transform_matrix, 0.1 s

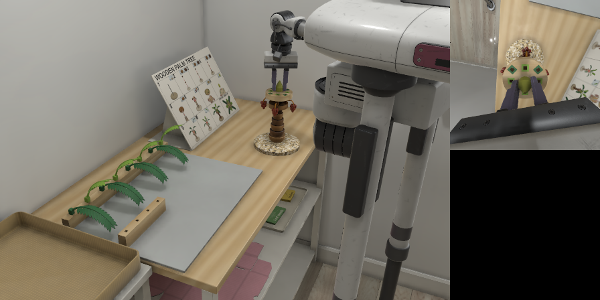R 680 -415 227, 1 0 -100, 78 63 0, 25. Base. Camera -159 865 774, 57 -68 -46, -76 -64 -1
matrix: -0.626 0.780 0.009 0.680 0.780 0.626 -0.004 -0.415 -0.008 0.004 -1.000 0.227; gripper: 0.025
base: 0.000 0.000 0.000

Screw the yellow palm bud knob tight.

matrix: -0.598 0.801 0.008 0.680 0.801 0.598 -0.004 -0.415 -0.008 0.004 -1.000 0.227; gripper: 0.000
